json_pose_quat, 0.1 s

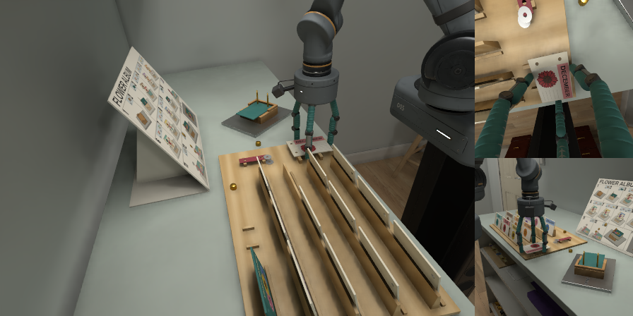R 337 -100 27, 0 -1 -100, 48 -88 0, 87. Camera 606 514 461, -9 -81 -58, -98 17 -9
{"arm": {"position": [0.337, -0.100, 0.027], "rotation": [0.003, 0.968, 0.250, -0.002], "gripper": 0.087}}

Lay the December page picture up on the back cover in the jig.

{"arm": {"position": [0.337, -0.100, 0.036], "rotation": [0.004, 0.968, 0.250, -0.001], "gripper": 0.076}}
